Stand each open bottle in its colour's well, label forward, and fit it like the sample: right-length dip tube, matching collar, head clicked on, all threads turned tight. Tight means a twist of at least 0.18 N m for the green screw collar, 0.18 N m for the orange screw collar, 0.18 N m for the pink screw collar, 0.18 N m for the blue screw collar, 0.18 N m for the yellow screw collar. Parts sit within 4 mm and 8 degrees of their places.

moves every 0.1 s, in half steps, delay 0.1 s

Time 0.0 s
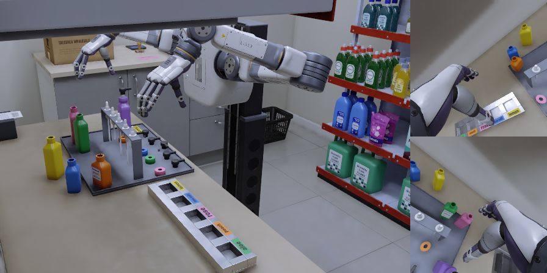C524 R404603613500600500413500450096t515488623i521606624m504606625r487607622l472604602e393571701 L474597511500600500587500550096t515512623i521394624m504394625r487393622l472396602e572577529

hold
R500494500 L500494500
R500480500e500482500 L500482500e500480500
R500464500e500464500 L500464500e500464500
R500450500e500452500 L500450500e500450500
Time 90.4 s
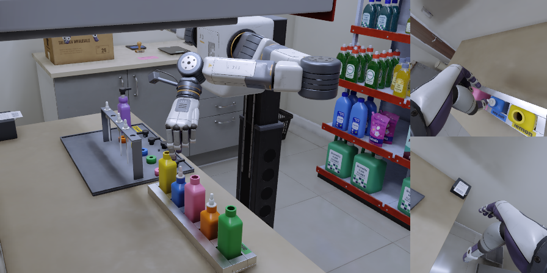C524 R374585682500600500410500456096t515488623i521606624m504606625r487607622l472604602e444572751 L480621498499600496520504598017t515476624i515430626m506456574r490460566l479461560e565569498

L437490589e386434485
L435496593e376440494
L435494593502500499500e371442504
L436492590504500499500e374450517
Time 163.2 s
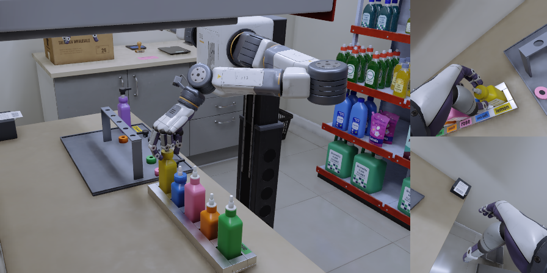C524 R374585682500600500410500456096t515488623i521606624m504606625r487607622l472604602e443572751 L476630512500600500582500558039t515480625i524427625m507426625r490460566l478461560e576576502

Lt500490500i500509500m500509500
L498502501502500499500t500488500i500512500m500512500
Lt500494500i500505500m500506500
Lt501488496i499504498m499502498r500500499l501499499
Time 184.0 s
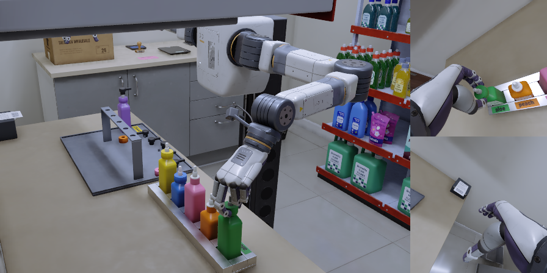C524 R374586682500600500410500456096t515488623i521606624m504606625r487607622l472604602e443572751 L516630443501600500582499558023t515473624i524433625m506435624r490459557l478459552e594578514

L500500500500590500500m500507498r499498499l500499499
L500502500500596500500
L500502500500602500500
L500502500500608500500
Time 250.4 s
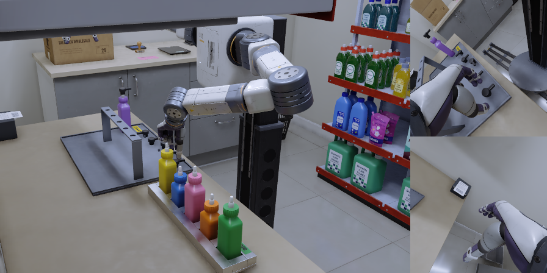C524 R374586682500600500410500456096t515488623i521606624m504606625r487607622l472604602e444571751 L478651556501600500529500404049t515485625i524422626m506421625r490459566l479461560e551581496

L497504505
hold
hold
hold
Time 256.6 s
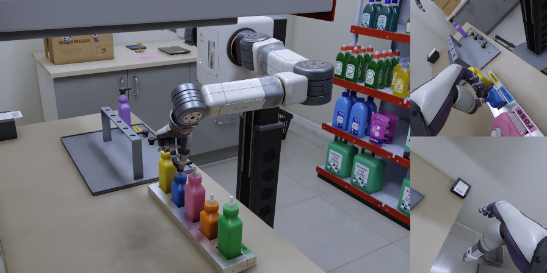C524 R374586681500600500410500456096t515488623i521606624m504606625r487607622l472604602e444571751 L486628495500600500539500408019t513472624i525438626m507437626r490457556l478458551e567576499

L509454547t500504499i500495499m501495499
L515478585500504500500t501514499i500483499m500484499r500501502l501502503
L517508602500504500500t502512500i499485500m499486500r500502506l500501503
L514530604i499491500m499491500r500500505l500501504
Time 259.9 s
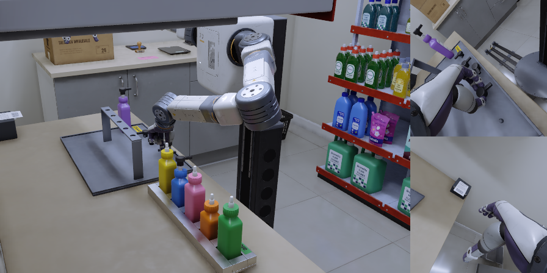C524 R374586682500600500410500456096t515488623i521606624m504606625r487607622l472604602e444571751 L469656571500600500531500405018t515469624i524435625m506436625r490460561l479460555e535590496

L516440478l500500498
L531434457r500499497l500500498
L544442435t502487496m499506497l500499498
L554454422t502485495i499509497m499507497r500499498l500499498
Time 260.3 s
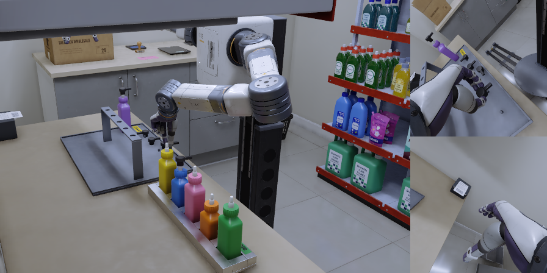C524 R374586682500600500410500456096t515488623i521606624m504606625r487607622l472604602e444571751 L476643561499600500531500405018t515469624i524435625m506436625r490459558l479459553e546584495

L557466413t502483495i499510497m500508497r500499499
L556470409t502482494i498511497m500508497l500499499
L552474407r499499499l500499499
L551474406r499499499
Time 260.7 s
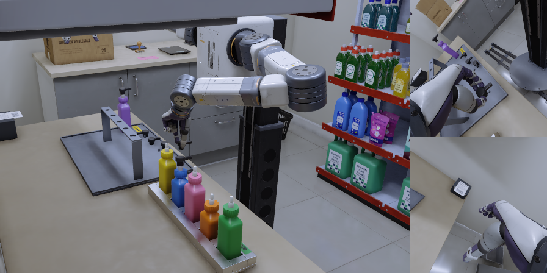C524 R374585682500600500410500456096t515488623i521606624m504606625r487607622l472604602e444571751 L486638545499600500531500405018t515469624i523436625m506436624r490459557l478458551e567577499

L546474404
L542474399
L537474399499498498500
L535474400
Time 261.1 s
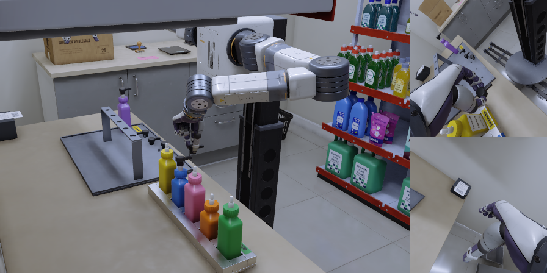C524 R374585682500600500410500456096t515488623i521606624m504606625r487607622l472604602e444571751 L495632525499600500531500405018t515469624i523436625m506436624r490458556l478458551e579574504

L531472399
L530474400
L527474397
L523474395
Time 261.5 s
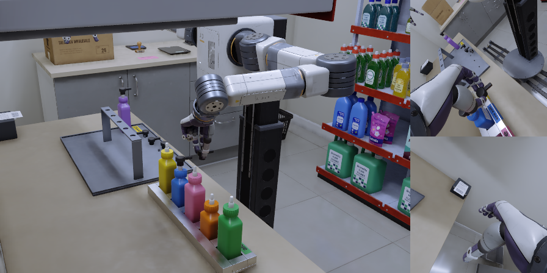C524 R374585682500600500410500456096t515488623i521606624m504606625r487607622l472604602e444571751 L502626501500600500532500405018t515469624i523436625m506436624r490458556l478458551e582572505

L519474396
L514474395
L510474393
L506476394
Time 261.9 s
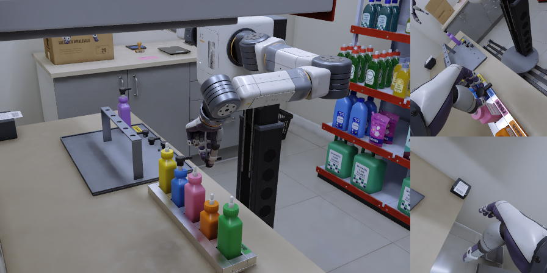C524 R374585682500600500410500456096t515488623i521606624m504606625r487607622l472604602e444571751 L505621482499600500532501405018t515469624i523436625m506437624r490458556l478458551e576574502

L505488393e438508474
Re503494500 L501502401e432502477
L501522425
L499536456
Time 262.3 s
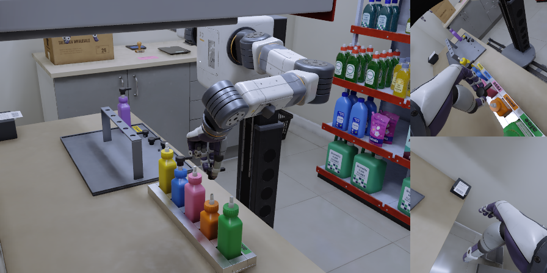C524 R374586682500600500410500456096t515488623i521606624m504606625r487607622l472604602e444570751 L506622462499600501532501405018t515469624i523436625m506437624r490458556l478458551e563575498

L498530483
L499512496t501489497i499508498m500504499r500499499
hold
Li499508497r500499500
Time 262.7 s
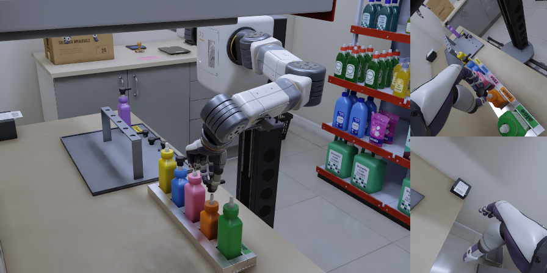C524 R374585682500600500410500456096t515488623i521606624m504606625r487607622l472604602e444570751 L506624461500600500532500405019t515469624i524436626m506436625r490457556l478458551e561576497

L500500500500498500500m500505498
L499504498500494500500
L500508497500490500500
L502514499
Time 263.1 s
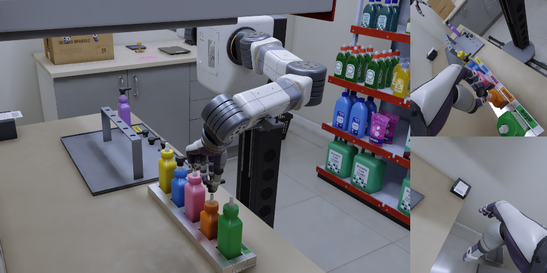C524 R374585682500600500410500456096t515488623i521606624m504606625r487607622l472604602e444570751 L506625460500600500536500407019t515470624i524436625m506436625r490457556l478458551e562576497

L500518500498496501500
L498514501
hold
L500502500t501487496
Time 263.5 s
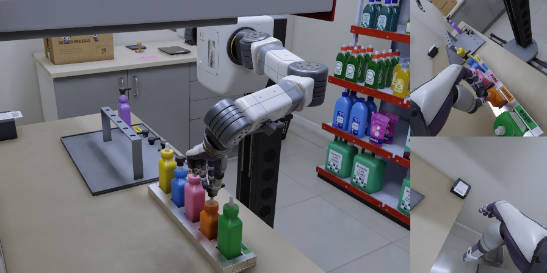C524 R374585682500600500410500456096t515488623i521606624m504606625r487607622l472604602e444570751 L506627460500600499537499407018t515470624i524436625m506436625r490457556l478458551e562576497

Lt501485496i499509498m500506498
Lt502479492i498512496m500509496
L500508497t504468486i497518494m500514494
L500514497t504467485i497518493m499515493
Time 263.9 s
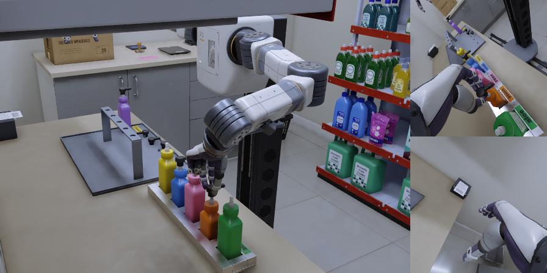C524 R374585682500600500410500456096t515488623i521606624m504606625r487607622l472604602e444570751 L506628460499600499537499407017t514469623i524436625m506437624r490457556l478458551e562576497

L500516497t504470488m499514494
L500518497t505467486i497520493m499516493
L499516496t505467485m500516493
hold
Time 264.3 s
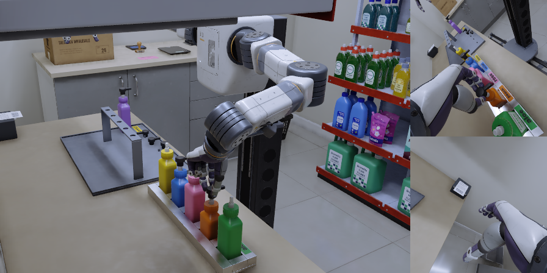C524 R374586682500600500410500456096t515488623i521606624m504606625r487607622l472604602e444570751 L506629460499600499537499407016t514468623i524436625m505437624r490457556l478458551e562577497

L499514496502500499500
hold
hold
L500520494
L502526493500502500500
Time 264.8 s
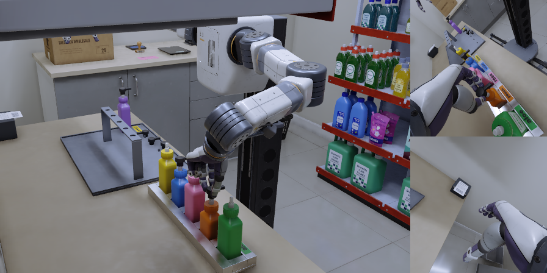C524 R374586682500600500410500456096t515488623i521606624m504606625r487607622l472604602e444570751 L506629460499600500537500407016t514468623i524436625m505437624r490457556l478458551e562577497

L501532492
L499534490
L499530490
hold
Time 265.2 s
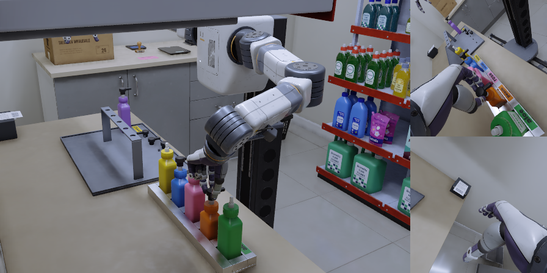C524 R374586683500600500410500456096t515488623i521606624m504606625r487607622l472604602e444570751 L506630460498600500536500407016t514468623i524436625m505437624r490457556l478458551e561577497

hold
hold
L499512496t502482494i499510497m500508497
L498494501t500501500i500501500m500501500
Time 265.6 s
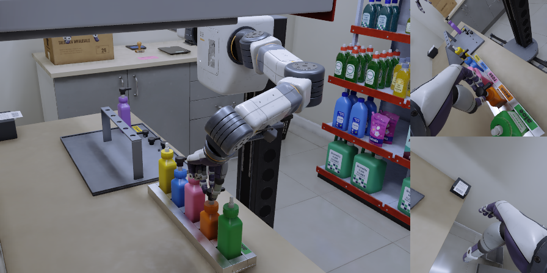C524 R374586683500600500410500456096t515488623i521606624m504606625r487607622l472604602e444571751 L506630460499600500536500407017t514469623i524436625m505437624r490457556l478458551e561577497

L498468504t500502500i500498500m500498500
L496444511t500503500i499496500m500496500
L494434545t500510500i500489500m500489500r500501502l500501501
L490444577500502500500t501515500i500485499m501484500r500500504l501503503
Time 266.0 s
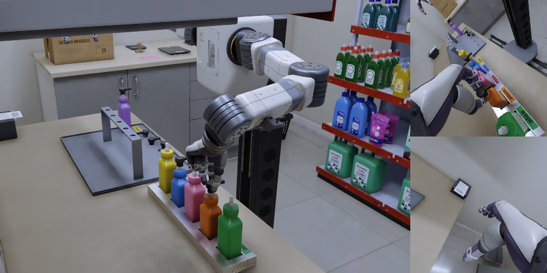C524 R374585681500600500410500456096t515488623i521606624m504606625r487607622l472604602e444571751 L505621463499600500536500407028t514474624i524431625m505432624r490457556l478458551e565575498

L487472601t501511501i500491500m501490501r500501503l500501504
L484500607500502500500r500502506l500501503
L483520608r500502505l500499504e545496519
L481526609r500501505l501501504e537500515
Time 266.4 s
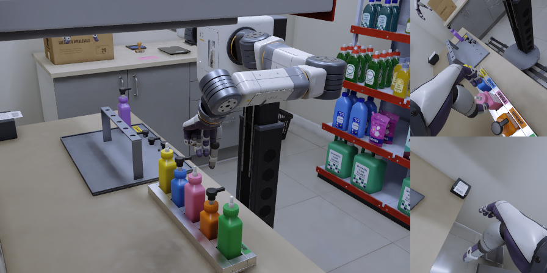C524 R374586682500600500410500456096t515488623i521606624m504606625r487607622l472604602e444571751 L502620487500600499534499406048t515485625i524421625m506422625r490460564l478460557e576573502

L479528611503502500500r500500502l501501504e529502512
L477526610r500500502e519498507
L473526609r500500501e510498502
L468528607e497500497
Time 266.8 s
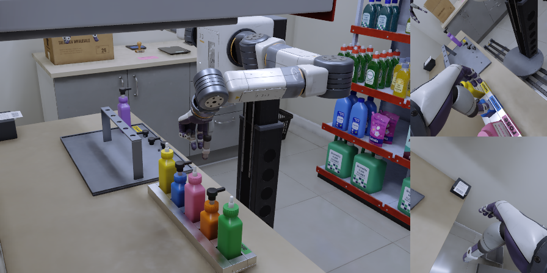C524 R374585682500600500410500456096t515488623i521606624m504606625r487607622l472604602e444571751 L498624507500600499533499406048t515485625i524422625m506422625r490460566l479461560e580573504

L467530605501502502500e486504493
L466528607
L463526604
L461526605
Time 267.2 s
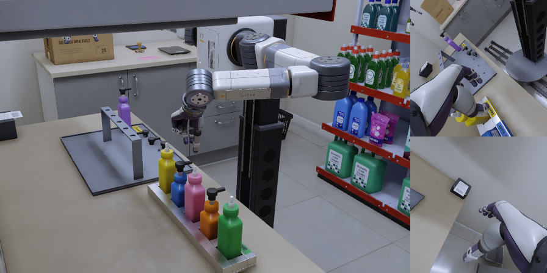C524 R374585682500600500410500456096t515488623i521606624m504606625r487607622l472604602e444571751 L491630529500600499533499405048t515485625i524422625m506422625r490460566l479461560e576574502

L459528605500502500500
L457528603e431516475
L456526602503502500500e417516477
L455524600
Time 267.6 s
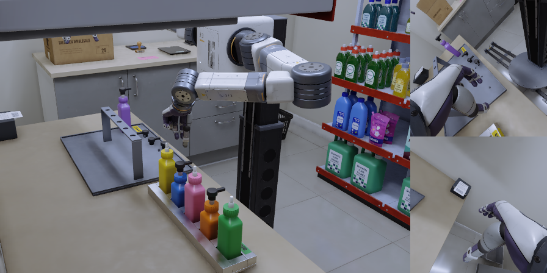C524 R374586682500600500410500456096t515488623i521606624m504606625r487607622l472604602e444571751 L481636552500600500531500405048t515485625i524422625m506422625r490460566l479461560e561578497

L453526599501502502500
L451526599
L448526596
L445526598e376530510
